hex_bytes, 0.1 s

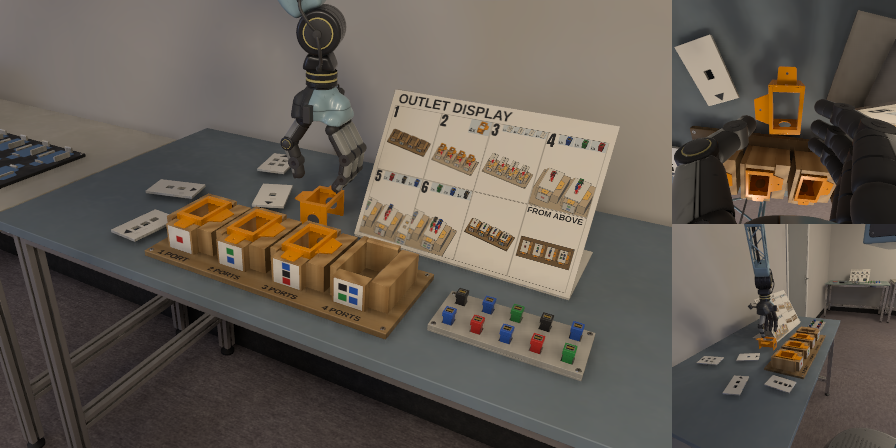R -25 464 1134, -1 100 0, 91 1 -42, 75, tips 0 -51 176, 30 48 178, 0 48 178, -30 48 178. Camera 577, 1 46 89, 100 -1 0

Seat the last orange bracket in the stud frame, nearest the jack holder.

801800821800800800805800800800800800800800800800800800800
